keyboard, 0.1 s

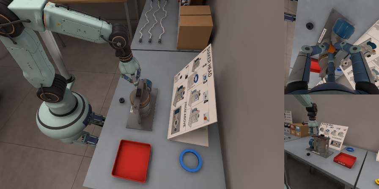R -91 559 487, 10 100 -2, 98 -10 -18, 17, tips 0 -15 144, 15 7 144, -15 7 144. Camera 731, -8 81 58, 100 9 0

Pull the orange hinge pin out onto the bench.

> z14 thumb 0 -12 2
